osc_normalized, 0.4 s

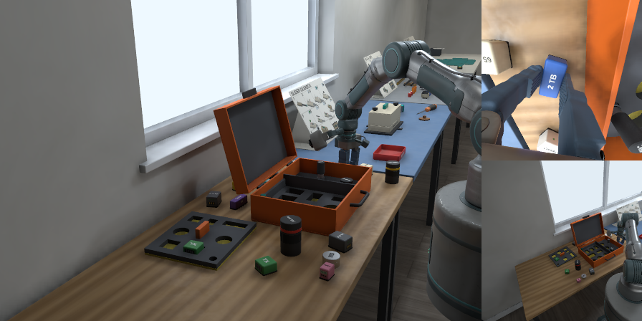R 613 -404 33, 1 0 -100, 25 97 0, 33. Base. Camera -122 1194 685, 58 -75 -32, -80 -60 -3

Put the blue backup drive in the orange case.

[-0.004, 0.063, 0.535, 0.002, -0.003, -0.366, 1.00, 0.000, 0.000, 0.000]
